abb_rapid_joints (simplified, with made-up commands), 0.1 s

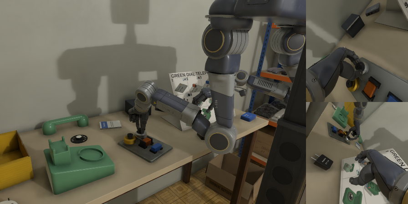R joints -51 -26 31 124 45 -53 -52, 330 -41 113, 30 20 -93, 36 88 30, 63, tips 14 7 125, 24 85 125, 6 86 126, -9 40 66, -21 39 59. L joints 2 -4 24 109 26 -78 -43, 398 275 52, -2 1 -100, -95 31 2, 23, tips 16 -27 124, 24 -66 125, 6 -65 125, -9 -42 56, -22 -42 51. Torso joints 642. Base. Camera -301 748 489, 75 -57 -34, -59 -81 5
T_ROB_R: MoveAbsJ [-51.3,-26.3,30.8,123.8,45.3,-53.5,-52.2], v10, fine, tool0;
T_ROB_R: g_MoveTo 63.0;
T_ROB_R: Set_thumb [14.5,7.5,124.5];
T_ROB_R: Set_index [23.8,85.2,125.3];
T_ROB_R: Set_middle [6.2,85.6,125.6];
T_ROB_R: Set_ring [-9.5,40.3,66.2];
T_ROB_R: Set_little [-21.4,38.9,59.3];
T_ROB_L: MoveAbsJ [1.9,-4.0,24.3,108.8,26.3,-78.5,-43.1], v10, fine, tool0;
T_ROB_L: g_MoveTo 23.2;
T_ROB_L: Set_thumb [15.7,-27.3,124.3];
T_ROB_L: Set_index [23.7,-65.6,124.6];
T_ROB_L: Set_middle [5.8,-65.3,124.9];
T_ROB_L: Set_ring [-9.4,-42.3,56.0];
T_ROB_L: Set_little [-21.9,-41.6,50.9];
Set_torso [641.7];
Set_base [0.0,0.0,0.0];

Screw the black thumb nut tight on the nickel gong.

T_ROB_R: MoveAbsJ [-51.3,-26.1,31.0,123.9,45.2,-53.7,-52.1], v10, fine, tool0;
T_ROB_R: g_MoveTo 63.4;
T_ROB_R: Set_thumb [14.5,7.4,124.5];
T_ROB_R: Set_index [23.8,86.2,125.3];
T_ROB_R: Set_middle [6.1,85.8,125.6];
T_ROB_R: Set_ring [-9.5,40.3,66.3];
T_ROB_R: Set_little [-20.7,39.5,59.6];
T_ROB_L: MoveAbsJ [4.2,-9.8,12.2,113.5,8.4,-68.1,-11.0], v500, fine, tool0;
T_ROB_L: g_MoveTo 24.2;
T_ROB_L: Set_thumb [15.7,-26.3,124.3];
T_ROB_L: Set_index [23.7,-66.6,124.5];
T_ROB_L: Set_middle [5.8,-67.3,124.9];
T_ROB_L: Set_ring [-10.4,-42.3,59.0];
T_ROB_L: Set_little [-21.9,-40.6,54.9];
Set_torso [640.9];
